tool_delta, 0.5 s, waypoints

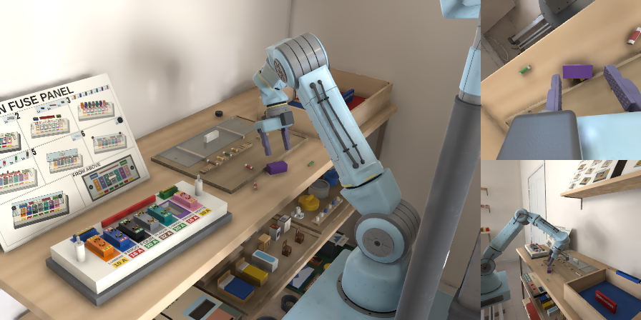R 161 603 1240, 27 88 -38, -81 0 -59, 60. Base. Camera 677, 2 47 88, 100 -5 0

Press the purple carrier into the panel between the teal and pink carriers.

R489498524491510516500 B500500500
